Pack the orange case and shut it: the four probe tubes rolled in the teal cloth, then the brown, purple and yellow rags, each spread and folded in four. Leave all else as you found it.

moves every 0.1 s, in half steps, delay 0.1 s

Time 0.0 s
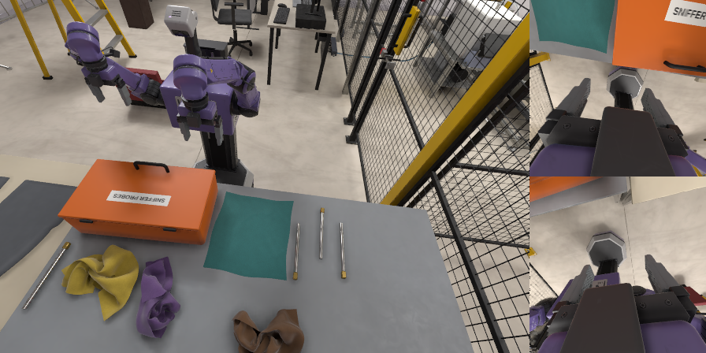C552 R368641443500600500401500514094e323626502 L459636391500600500401500514094e484621460

hold
R500496500 L500496500
R500490500e500490500 L500490500e500490500
R500478500e500478500 L500478500e502476501
R500466500e498466499 L500466500e502462501
R501454503e500456500 L500454500e498456499
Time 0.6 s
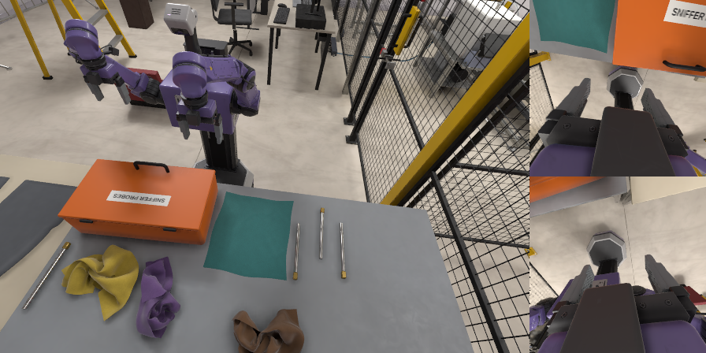C552 R368638443500600500401500514094e323622502 L459632391500600500401500514094e484618460

R499444502e504448502 L500444500e495456496
R500438500e507442503 L500438500e491458491
R500442500e505444503 L500442500e494456495
R500448500e502448501 L500448500e496452498
R500452500e500450500 L500450500e500450500
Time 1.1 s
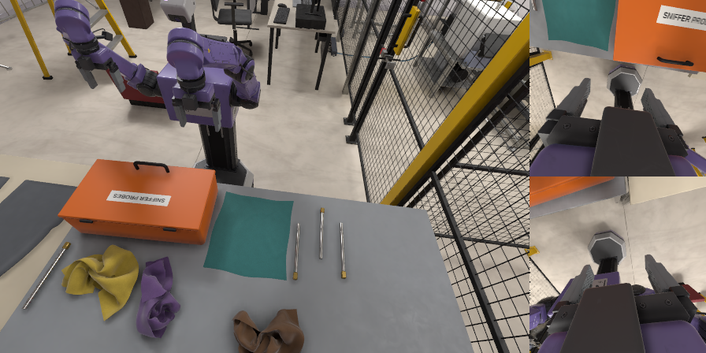C552 R368626443500600500401500514094e324612502 L459621391500600500401500514094e483610459

R500450500e500450500 L500450500e500450500
R502448501e500450500 L500448500e499452497
R502450501e500452500 L500450500e500450500
R500450500e500450500 L500450500e500450500
R500450500e500450500 L500450500e500450500
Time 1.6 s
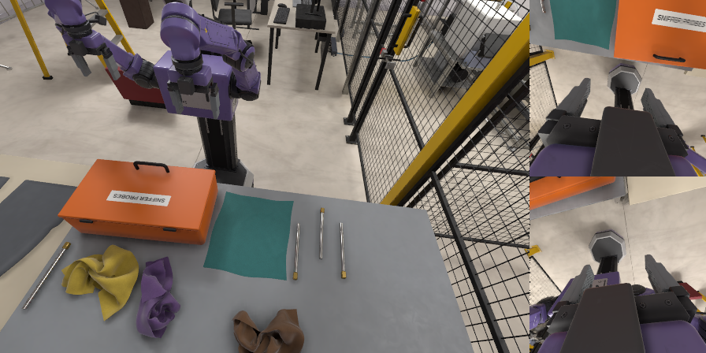C552 R368614443500600500401500514094e324599502 L459608391500600500401500514094e483596459

R500452500e500452500 L500450500e502450501
R500452500e500452500 L500450500e500450500
R500452500e500452500 L500450500e500450500
R500450500e500450500 L500450500e500450500
R500448500e500450500 L500450500e500450500
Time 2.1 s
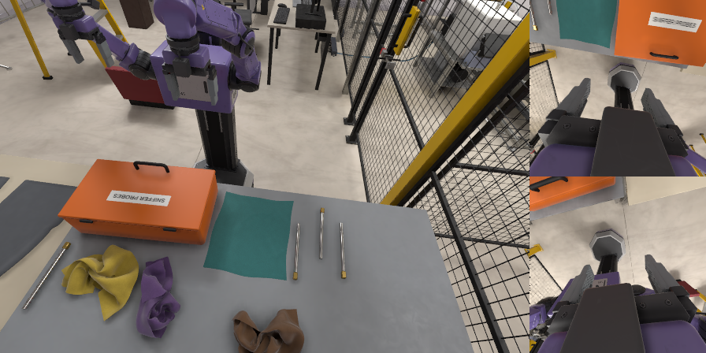C552 R368604443500600500401500514094e324590502 L459598391500600500401500514094e483587459

R500450500e500450500 L500450500e500450500
R500452500e498452499 L500452500e501448503
R500452500e498450499 L500450500e502448501
R500452500e498450499 L500452500e503446504
R500456500e495454497 L500456500e506444505
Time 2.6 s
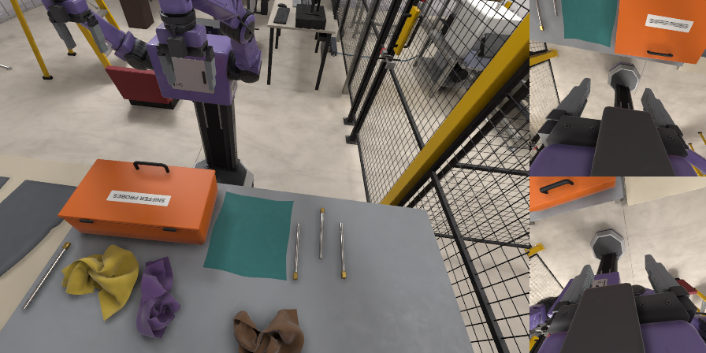C552 R368592443500600500401500514094e324578502 L459587391500600500401500514094e483576459

R502466501e493462497 L500466500e507448508
R500478500e495474497 L502476501e506464505
R500488500e498488499
hold
hold
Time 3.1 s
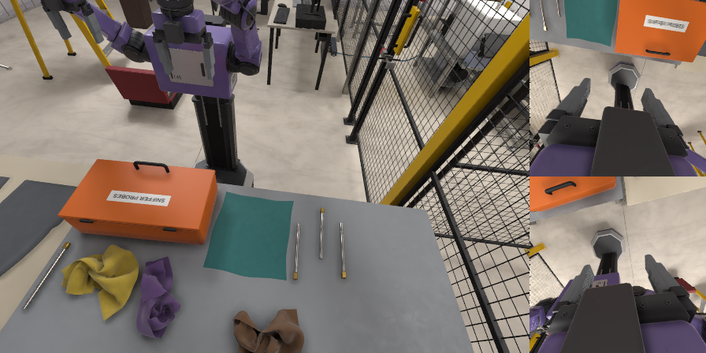C552 R368587443500600500401500514094e323571502 L459581391500600500401500514094e484566460

hold
hold
B501500503
B502500510
R500500500 B503500521
B505500531
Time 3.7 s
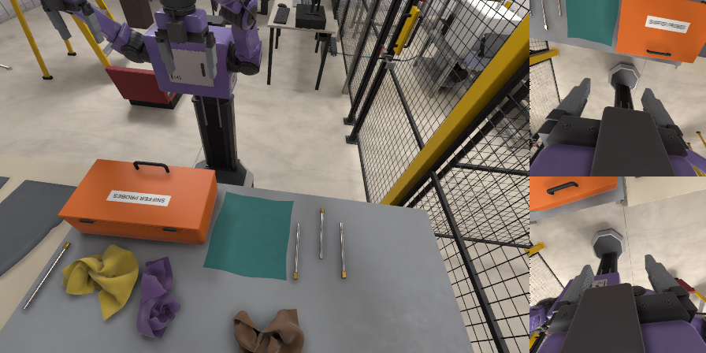C552 R369586441500600500401500512094e323571500 L461581391500600500401500512094e485566460

R505500498 B507500540
B508500548
L504500500 B509500555
B511501562
B512501568
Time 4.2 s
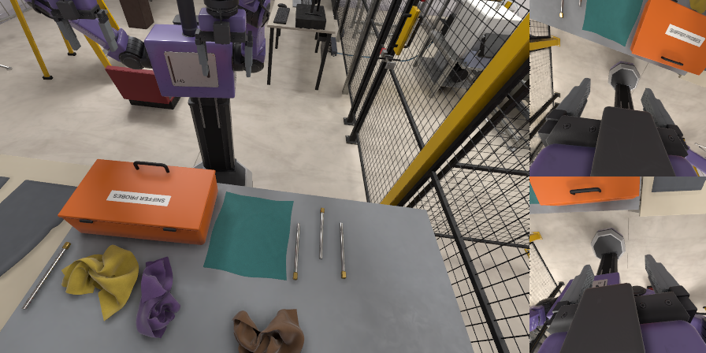C552 R385587428500600500400500495094e328571480 L485581394500600500400500495094e495566466

B513501573
B513501577
B514501580
R502498501 B514501581
B514501581
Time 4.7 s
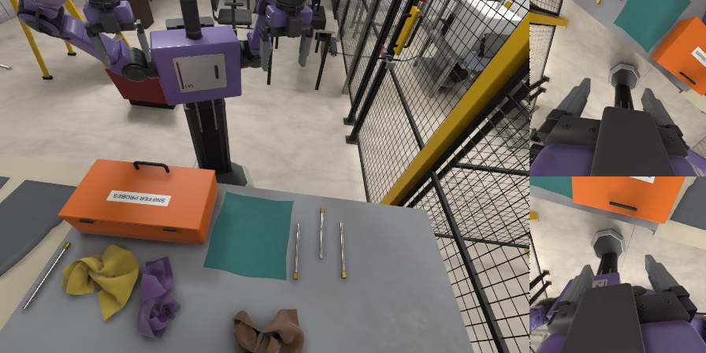C552 R419587410500600500407500464094e351571440 L524581409500600500407500464094e512566482

L502500501 B514501580
B513501578
B513501575
B512501571
B511501565
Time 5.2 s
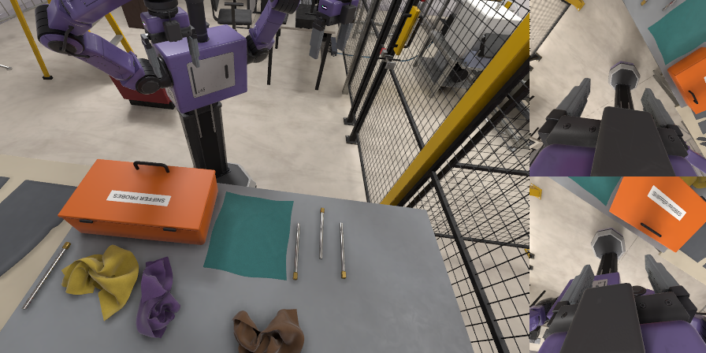C552 R453586405500600500421500439094e379570414 L555581434500600500421500439094e522566500

B510501559
B509501551
R497500501 L496498500 B508501543
B506501534
L496500498 B504500525
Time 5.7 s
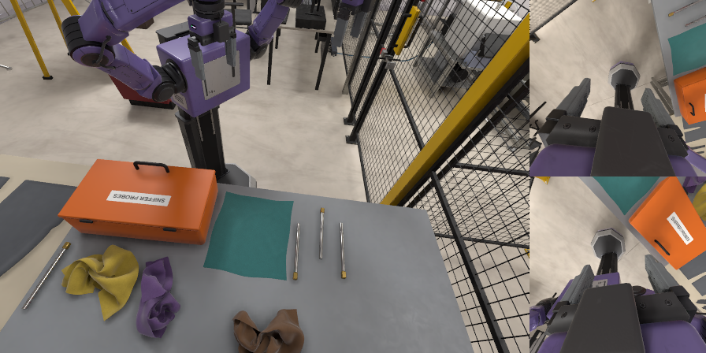C552 R474586406500600500433500426094e398570403 L569581452500600500433500426094e525566511

L496500498 B503500516
R494498499 L496498498
B507500501
B517500499
B530500499
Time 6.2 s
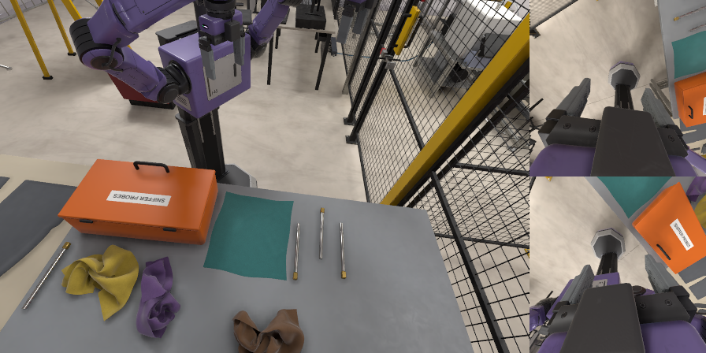C552 R479586406501600500436500423094e405571399 L572580456500600500436500423094e527566514

L511506492 B541500499
B551500499
B558500498
B563500498
B565500499
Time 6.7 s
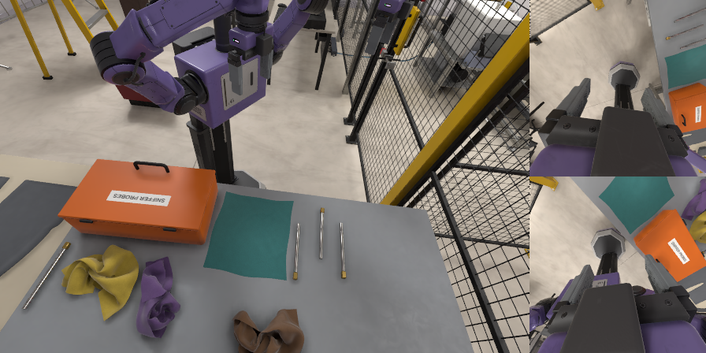C552 R502586387500600500436500424094e428571380 L595581436500600500436500424094e550566494

R500500500 B564500499
B560500499
B554500500
B546500500
B536500500
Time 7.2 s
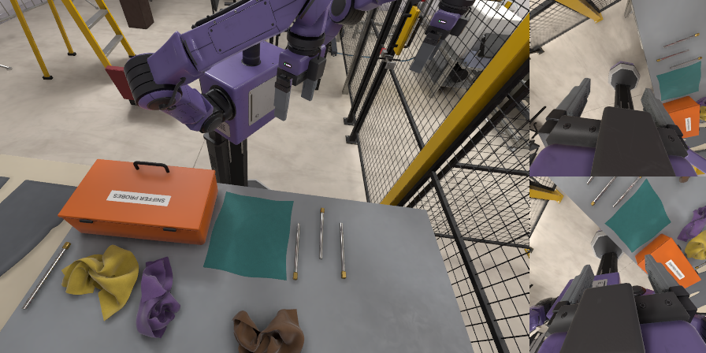C552 R524587368500600500435500424094e448571363 L617581417500600500435500424094e569566477

L493496505 B524500500
B511500500
B503500497
B501500490
B503500479
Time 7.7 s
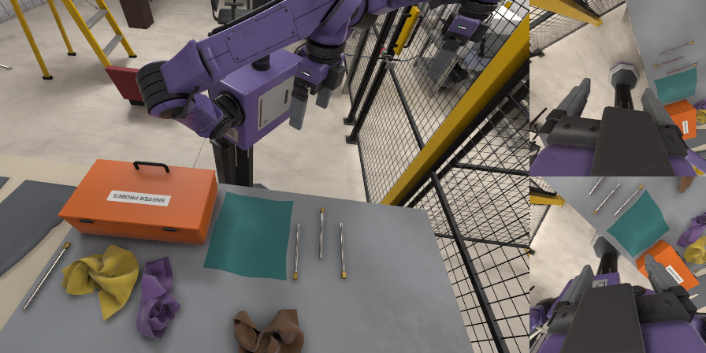C552 R530586362500600500435500424094e456571356 L623581411500600500435500424094e578566470

B505500469
R502504492 L503504490 B507500460
B509500451
B510500443
B511500436
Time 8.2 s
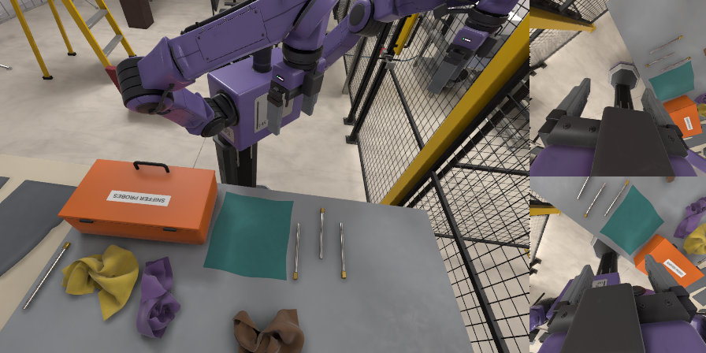C552 R516587354500600500423500436094e441571361 L616581387500600500423500436094e581566452

B512499430
R498500499 B513499425
R499500497 L500500496 B513499422
B514499420
B514499418
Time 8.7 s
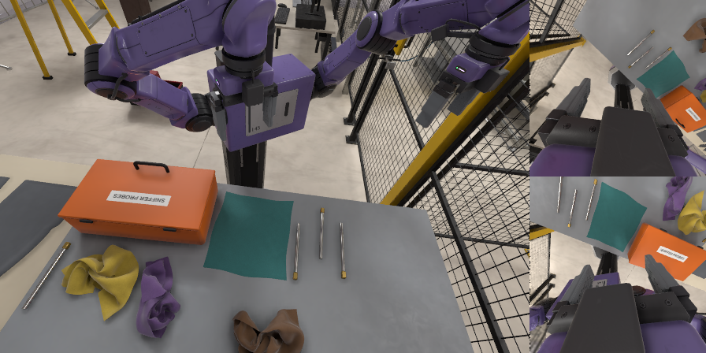C552 R489587347500600500409500460094e420571374 L595581350500600500408500460094e579566422

B514499418
B514499419
B514499421
B513499425
B512499430
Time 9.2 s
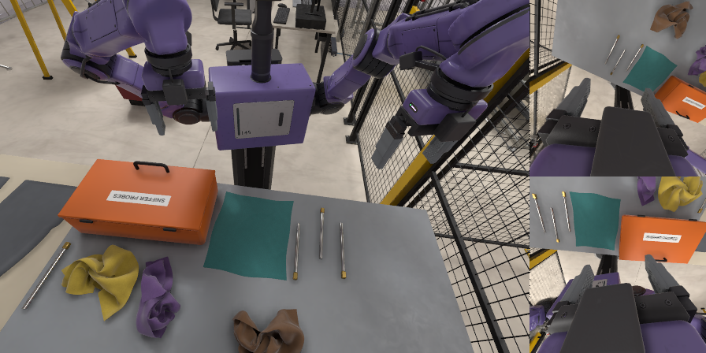C552 R461586347500600500401500488094e402571393 L562581319500600500401500488094e569566393

B511499436
B510499443
B509499452
L504500502 B507500460
B505500469
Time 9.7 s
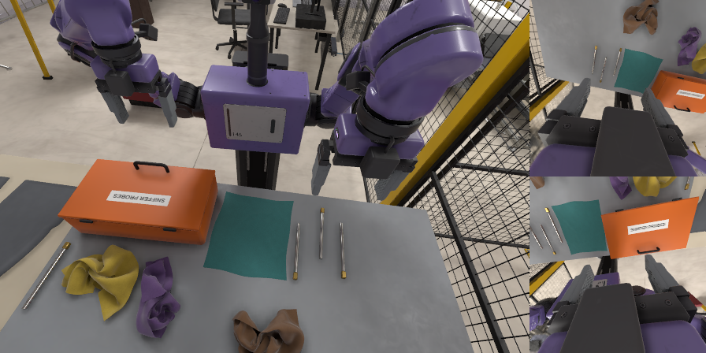C552 R443586352500600500400500507094e394571407 L537581305500600500400500507094e559566377

B504500478
R504498502 L503498504 B503500488
R504500500 L504498502
hold
hold
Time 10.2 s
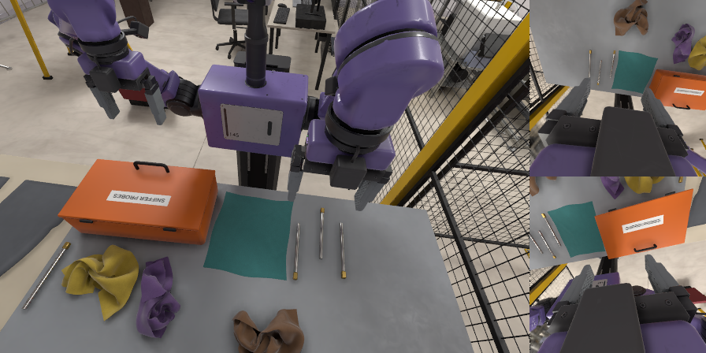C552 R438587354500600500401500513094e392571412 L529581302500600500401500513094e554566372

L502500501
hold
hold
hold
hold
R495504497 L501506503
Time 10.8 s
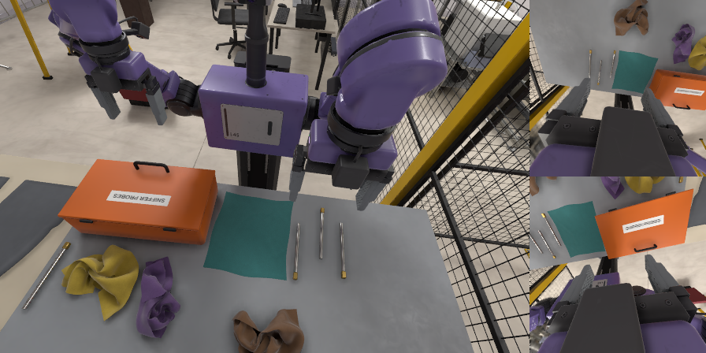C552 R438587354500600500401500513094e392571412 L530581302500600500401500513094e554566372

R486508493 L502514505500500500496
R469518485 L502528510
R454526480 L505542513500500500496
R434538470 L505560518
R421546462 L507572523500500500495
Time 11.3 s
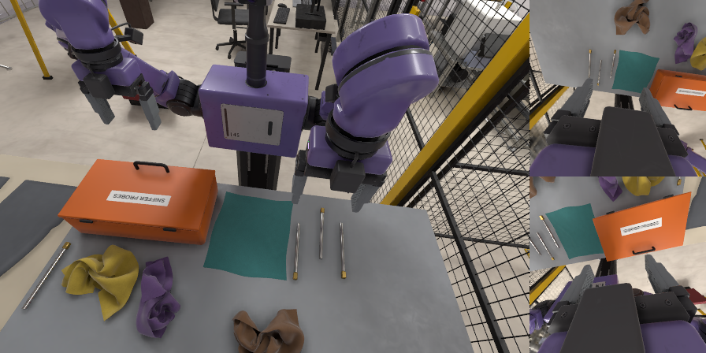C552 R434589352500600500401500513094e390573412 L530585304500600500401500513086e558563376

R412550457e459552484 L507580526
R410552456e460554485 L509582527500500500496
R409552458e465548490 L509584527
R409552458e473540496 L508584529500500500495
R411552459e479532498 L508582529
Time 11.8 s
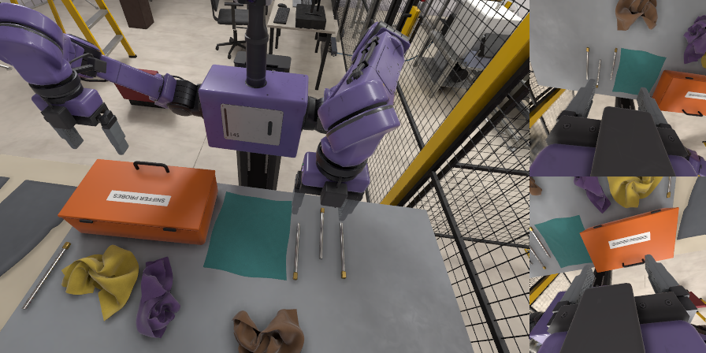C552 R412602341501600500401501513094e380585409 L532605310500600500401500513072e568558386

R412552457 L508582529500502500496
R410552456 L509582527
R408554455e487528489 L507584526500500500496e530504508
R410554456e491528487 L507584526e527504504
R412554457e491530482 L509584527500500500495
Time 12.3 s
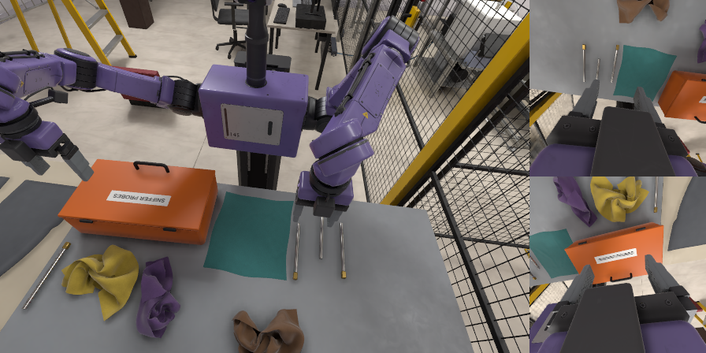C552 R394612333501600500401501513094e377591407 L534623315501600500401501513064e573558389

R414556458e491536478 L509582527
R415560459e494536475 L508582529501500503496
R417566460e495538473 L507584528
R421570462499500502483 L509584527500500500495
R425574462 L509584527
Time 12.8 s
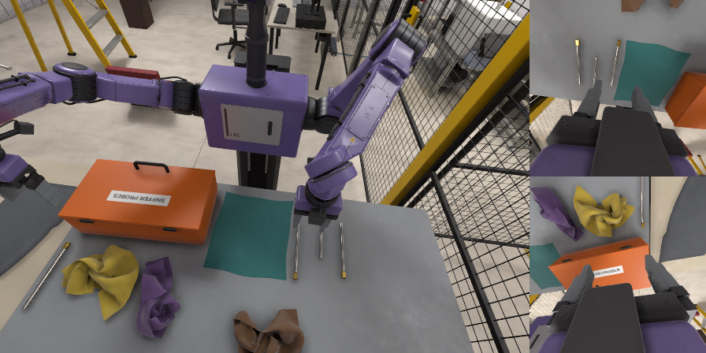C552 R372627323501600501401501513094e375600401 L536644322500600500401500513050e578560388

R431578464497500501469 L508584529500500500496
R434584466 L507582528
R438588468497502501486 L509582527500502500495
R442590469 L509582527
R445590471499500502491 L509582527
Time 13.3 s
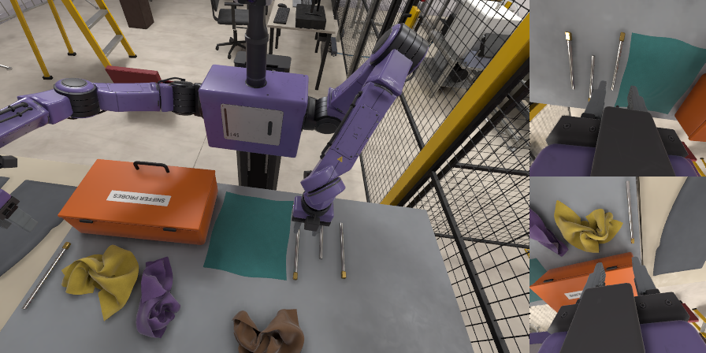C552 R358644316501600501401501513049e376606396 L537661327500600500401500513041e577561386

R455580474499500502500e511536468 L507572523e493512472
R464566478 L506558519500500500497
R477546484 L505540513
R485528490 L505526509
R494512495 L502512505
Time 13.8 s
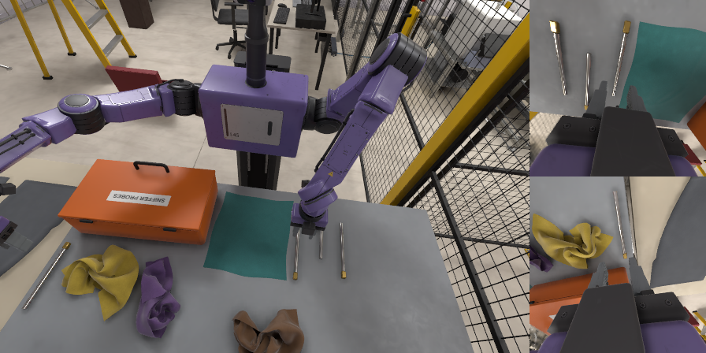C552 R348662311500600501401500514040e379614388 L539677332500600500401500514038e575563379

R497504496497500501497
hold
L500500500
hold
hold
hold
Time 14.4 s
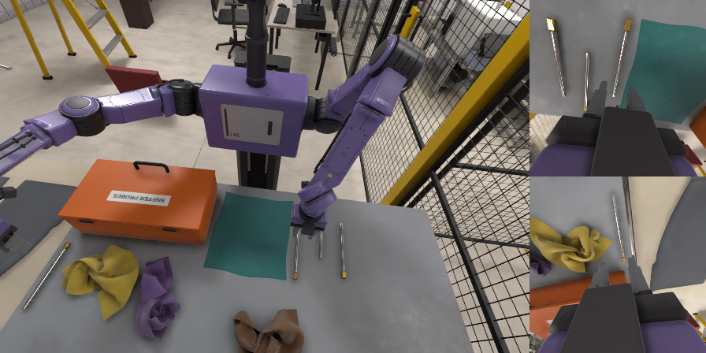C552 R347663310500600500401500514037e379614388 L539678333500600500401500514038e575563379

R500504500 L500502500
R498510499499500502497 L498506499500500500497
R497524496500500504497 L499514497
R494536495499500506500 L498522495500500500496
R493552492497500507500 L498532490
R492562489496500509494 L497538488500500500497
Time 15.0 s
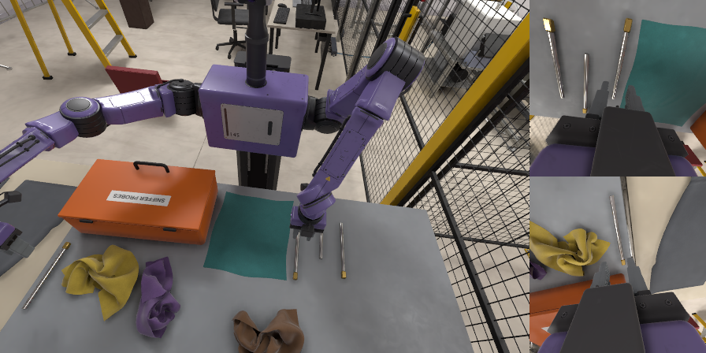C552 R346669309497600499401497514034e378616388 L539682332500600500401500514032e573564376

R490570488496500509500 L498542490
R490572488496500509500 L497544492
R492572489496500509500e499528497 L499544493
R495570493497500507500e499530497 L498544495
R495570496e502532496 L500544496
